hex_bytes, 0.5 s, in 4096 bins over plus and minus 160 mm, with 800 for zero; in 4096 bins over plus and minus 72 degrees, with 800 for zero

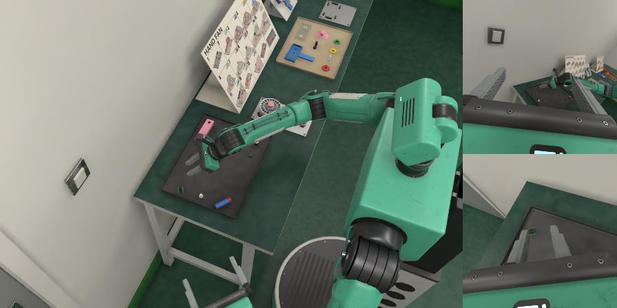R -135 1420 853, -72 68 -11, -15 0 99, 36. L -38 1051 341, -41 7 91, 90 -13 41, 110. Base. Camera 1526, 1 84 54, 100 -1 0

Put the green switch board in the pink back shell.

79768CACE85780D7A3B2C8008007FF800800800000800800800
